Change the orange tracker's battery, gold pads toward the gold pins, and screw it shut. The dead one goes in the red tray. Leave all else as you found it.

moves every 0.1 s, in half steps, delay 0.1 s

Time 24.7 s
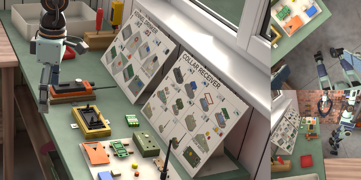C529 R466655507500600500498500400138e386555486

hold
B500501500
B500503500
B501507501
B502511502
B502514502
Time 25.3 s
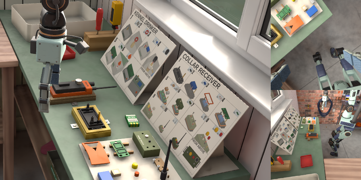C529 R466655508500600500498500400138e386555488

B502517502
B503520502
B504524503
B504526504
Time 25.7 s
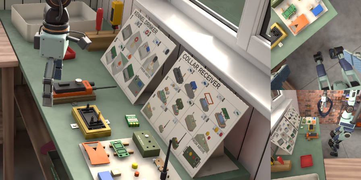C529 R467655516500600500499500400138e387555495

B504529504
B504531504
B504533504
B504534504
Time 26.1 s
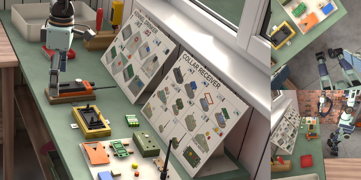C529 R468655532500600500500500400138e389555511

B505536505
B505538505
B505538505
B505538505
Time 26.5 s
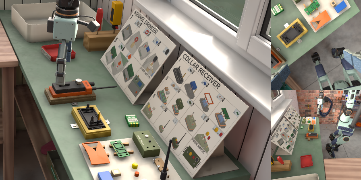C529 R470655547500600500502500400138e391555524

B506539505
B506539505
B505538505
B505537505
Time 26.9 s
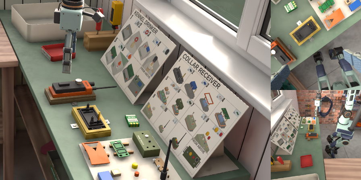C529 R471655565500600500503500400138e392555541

B505536505
B505535504
B504533504
B504531504
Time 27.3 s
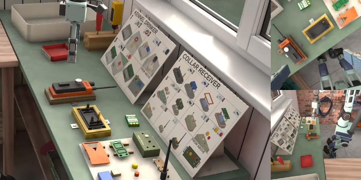C529 R472655583500600500505500400138e394555557

B504529504
B504527503
B503524503
B503520503
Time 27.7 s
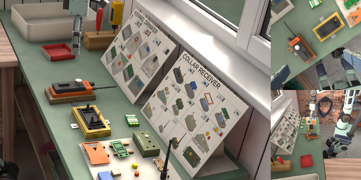C529 R473655597500600500506500400138e395555570

B502517502
B502515502
B502512502
B501508501
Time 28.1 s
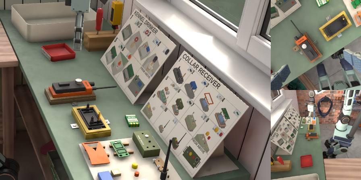C529 R473655606500600500507500400138e395555579

hold
hold
hold
hold
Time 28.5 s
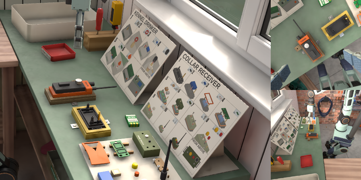C529 R473655608500600500507500400138e395555581

hold
R503526512500514500460
R505556525500528500460
R509580538500538500460
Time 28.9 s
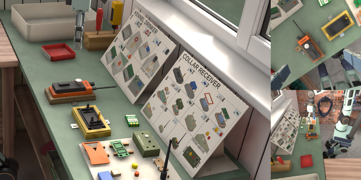C529 R474659609500600500499500400135e399556582

R509592542500546500460
R508600540500550500460
R507600532502548499460
R505586518502542499460
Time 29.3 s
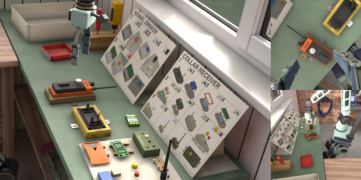C529 R475676617499600499470499405089e409558588

R503564508502530499474
R499534503501516497500
hold
hold
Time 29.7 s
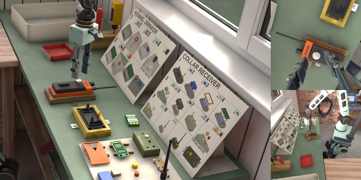C529 R476691620500600500448500414049e416562593

hold
R501518497
R497536495
R498540497
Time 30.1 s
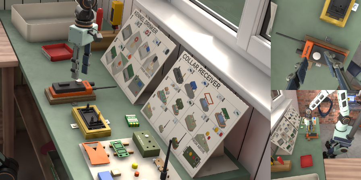C529 R476692620500600500448500414049e417562593

R500530500
R500518500
hold
hold
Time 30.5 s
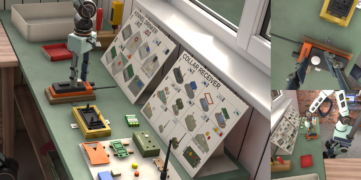C529 R476699619500600500448500414049e421564595

R500500500500500500467
R500500500
hold
hold
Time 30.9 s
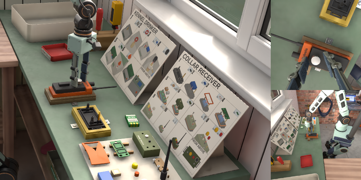C529 R475699619500600500448500414039e421564595

hold
hold
hold
hold
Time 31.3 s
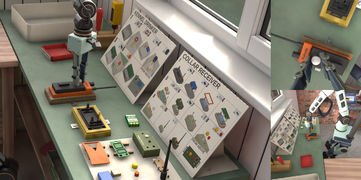C529 R475699619500600500448500414023e421564595

R500500500500454500490
R500500500500408500500
R499500498500390500500
R499500498500390500500
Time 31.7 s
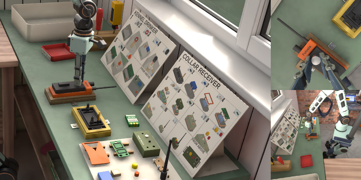C529 R475699619500600500500500400023e422564592

R500500500500390500500
R499500498500388500500
R499500498500388500500
R501500497500390500500
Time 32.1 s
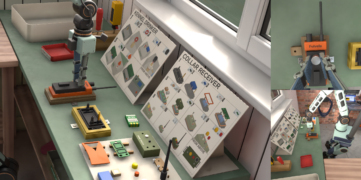C529 R475699619500600500568500426023e424565589

R501500497500390500500
R501500497500390500500
R501500497499392498500
R502500496499390498500
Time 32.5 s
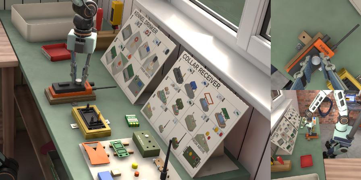C529 R475699620500600500599500510023e427566582

R502500496500390500500
R502500496500390500500
R503500498499390498500
R503500498499388498500
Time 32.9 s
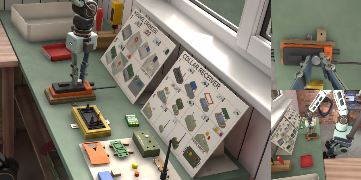C529 R475699619500600500559500580023e430567576

R505500497500388500500
R505500497500390500500
R503500498500390500500
R503500498500398500500
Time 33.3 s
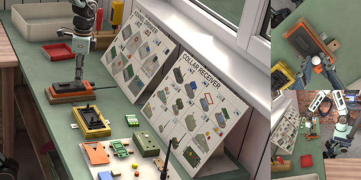C529 R475699619500600500480500598023e434570569

R503500498502436499500
hold
R502500499499496498500
hold
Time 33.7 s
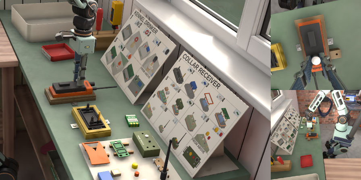C529 R475699619500600500452500588023e436571566

R502500499500502500500
hold
hold
R503500501500502500511
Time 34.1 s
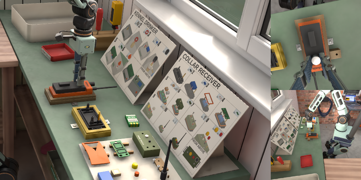C529 R475699619500600500453500588023e436571566

hold
R502500499
hold
R500500500500508500500
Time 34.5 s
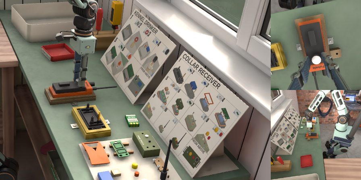C529 R476699619500600500453500588034e436571566

R500500500500546500500
R498498501500588500500
R498498501500606500500
R500500500498610501500
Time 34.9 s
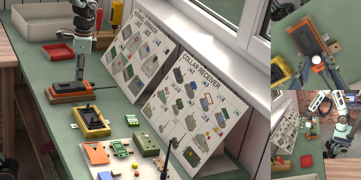C529 R475699619500600500496500600034e434570569

R500500500498610501500
R500500500500610500500
R500500500500612500500
R500500500500612500500
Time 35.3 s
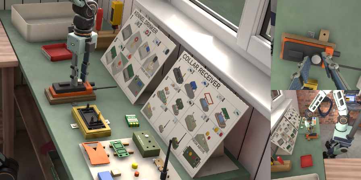C529 R475699619500600500571500570034e430567576

R500500500500608500500
R500500500500610500500
R498500501498610501500
R498500501498610501500
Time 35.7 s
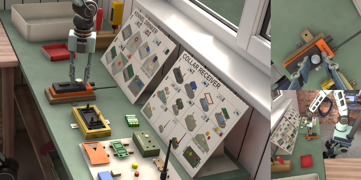C529 R475699619500600500599500484034e426565584

R500500500500610500500
R500500500500610500500
R500500500500610500500
R500500500500610500500
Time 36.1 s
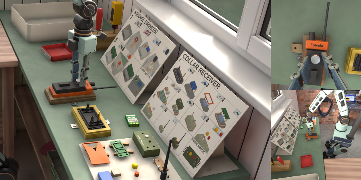C529 R475699619500600500563500422034e424565588

R500500500500610500500
R500500500500610500500
R500500500500610500500
R500500500500608500500
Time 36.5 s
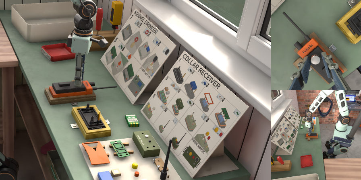C529 R475699619500600500474500403034e421564594

R500500500500610500500
R500500500500610500500
R500500500500610500500
R500500500500610500500
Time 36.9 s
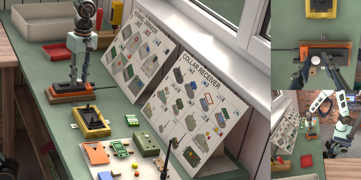C529 R476698619500600500416500445034e420564597

R500500500500610500500
R500502500500610500500
R500502500500610500500
R500500500500602500500
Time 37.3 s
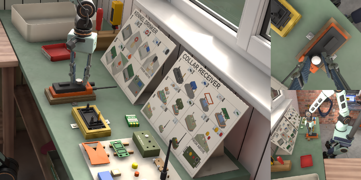C529 R476699619500600500403500525034e417565602

R500498500500564500500
R500500500500524500500
hold
hold
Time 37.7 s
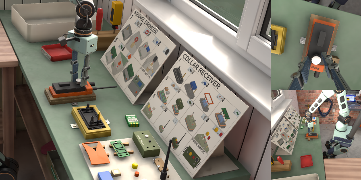C529 R476699619500600500421500561034e416565606

R500500500500498500481
hold
hold
hold
hold
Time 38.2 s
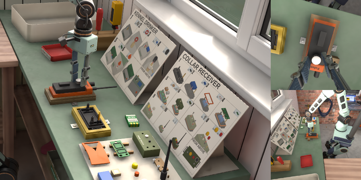C529 R476699619500600500420500560034e416565606

hold
hold
R500500500
hold
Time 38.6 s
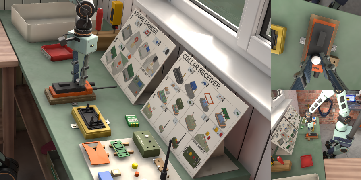C529 R475699619500600500420500560024e416565606

hold
R500500500500492500500
R500500500500454500500
R500500500500412500500
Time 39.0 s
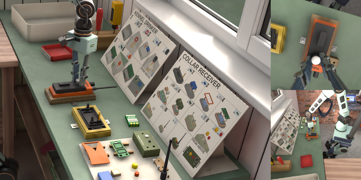C529 R475699619500600500416500555023e416565606

R500500500500392500500
R500500500500390500500
R500500500500390500500
R499500498500390500500
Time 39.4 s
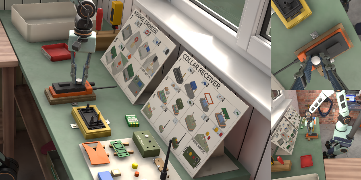C529 R475699619500600500402500478023e418565601

R499500498500390500500
R500500500500390500500
R500500500500390500500
R500500500500390500500
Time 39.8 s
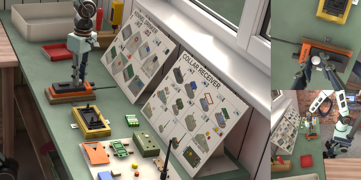C529 R475699619500600500451500413023e420564596

R500500500500390500500
R500500500500388500500
R500500500500390500500
R501500497500392500500
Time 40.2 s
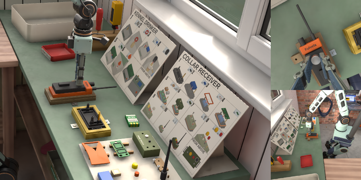C529 R475699619500600500531500405023e423564591

R501500497500390500500
R501500497500390500500
R501500497500390500500
R501500497500390500500
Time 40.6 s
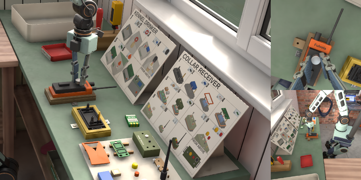C529 R475699619500600500591500459023e425565587

R501500497500390500500
R502500499499390498500
R502500499499390498500
R502500499500390500500
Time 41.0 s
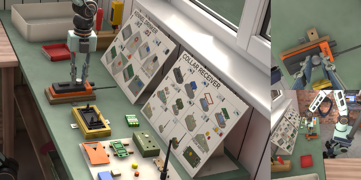C529 R475699619500600500587500550023e428566580

R503500498500390500500
R503500498500390500500
R503500498500388500500
R502500499500390500500
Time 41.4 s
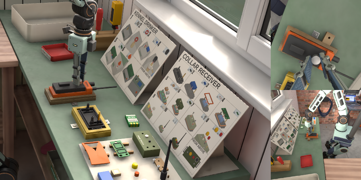C529 R475699619500600500531500595023e431567575

R502500499500390500500
R502500499500396500500
R502498499500436500500
hold
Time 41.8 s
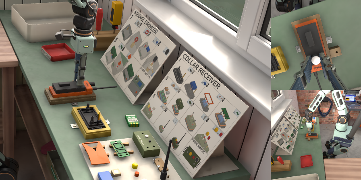C529 R475699619500600500454500589023e435571567

R502500499
hold
R502500499500500500511
hold
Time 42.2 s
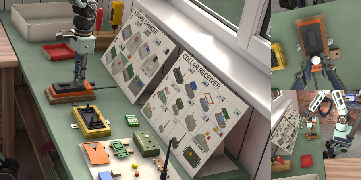C529 R475699619500600500453500588023e436571567

hold
hold
R498500501500510500500
R500500500500548500500
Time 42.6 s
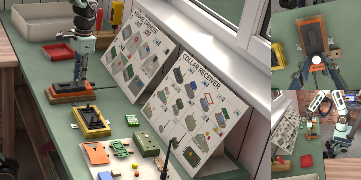C529 R476699619500600500453500588034e436571567

R500498500500588500500
R498498501500606500500
R498498501500610500500
R500500500500610500500
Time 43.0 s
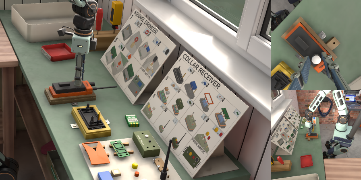C529 R475698619500600500526500597034e431568574

R500500500498612501500
R500500500498610501500
R500500500500610500500
R500500500500610500500
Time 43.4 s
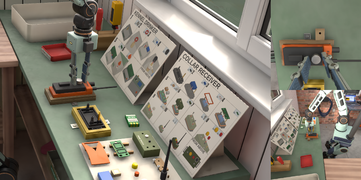C529 R475698619500600500584500554034e429566579

R500500500500610500500
R500500500500610500500
R500500500500610500500
R500500500500610500500
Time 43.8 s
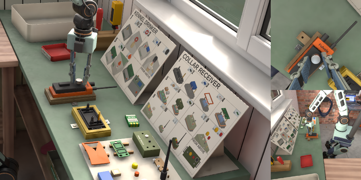C529 R475698619500600500593500464034e425565586

R500500500500610500500
R499500498498612501500
R500500500498610501500
R500500500500610500500
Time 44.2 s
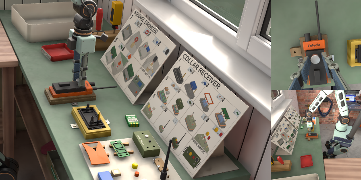C529 R475698619500600500545500411034e423564590

R500500500500608500500
R500500500500610500500
R500500500500610500500
R500500500500610500500
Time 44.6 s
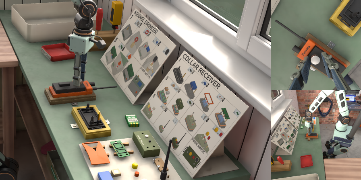C529 R476698619500600500464500407034e421564594

R500500500500608500500
R500502500500610500500
R500502500500610500500
R500500500500610500500
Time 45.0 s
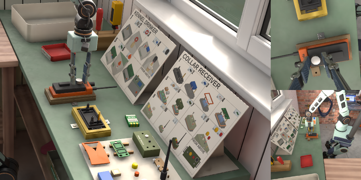C529 R476698619500600500403500474034e419564600

R500500500500610500500
R500500500500612500500
R500500500500604500500
R500500500500564500500
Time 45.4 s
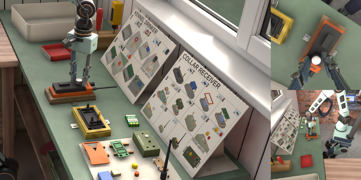C529 R476698619500600500411500545034e417565604

hold
hold
hold
R500500500498500501481
hold
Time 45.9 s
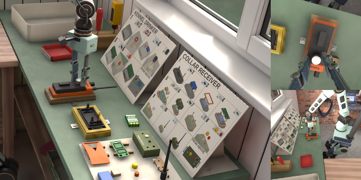C529 R476698619500600500420500560034e416565605

hold
hold
hold
hold
